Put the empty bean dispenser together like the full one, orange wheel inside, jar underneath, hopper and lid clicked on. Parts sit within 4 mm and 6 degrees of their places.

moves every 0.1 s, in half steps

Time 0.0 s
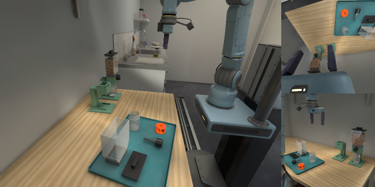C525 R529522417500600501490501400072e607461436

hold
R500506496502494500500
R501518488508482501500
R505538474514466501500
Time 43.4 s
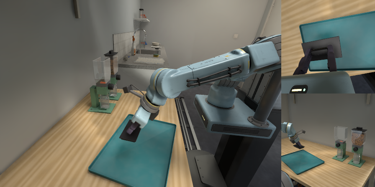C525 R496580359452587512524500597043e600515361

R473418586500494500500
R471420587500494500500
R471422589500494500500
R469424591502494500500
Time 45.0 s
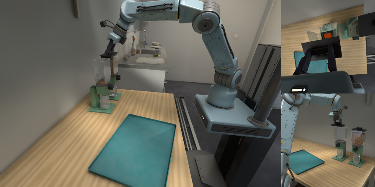C525 R460532436451587505510500599043e566489412

R483500512
hold
hold
hold
hold
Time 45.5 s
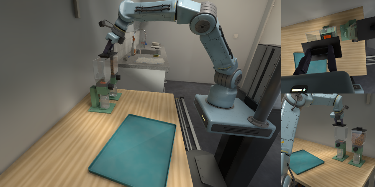C525 R459532437451587505510500599043e563490414

R492502501
R482504502
R472508503
R466510501
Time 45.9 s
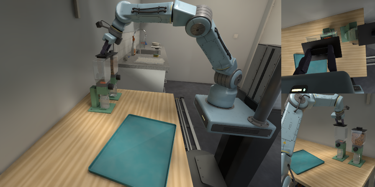C525 R454533438451587505510500599043e560493415

R472514503
R482518502
R490518499
R496518500
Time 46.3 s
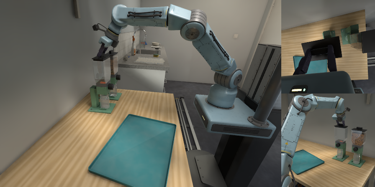C525 R450537438451587505510500599043e556497416

R500514502
R500510500
R498506498
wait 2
R498510500
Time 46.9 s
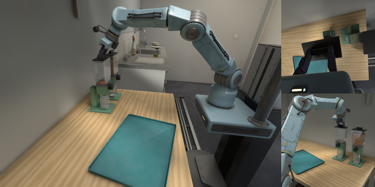C525 R451538438451587505510501599043e555497416

R496516500
R494524499
R492532499
R492534499
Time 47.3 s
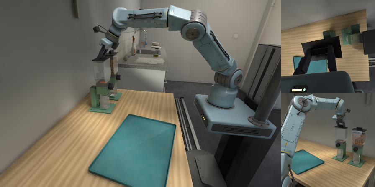C525 R451538438450586504510501599043e555497416

R490534499
R492526499
R494518499
R496506500
R498498498
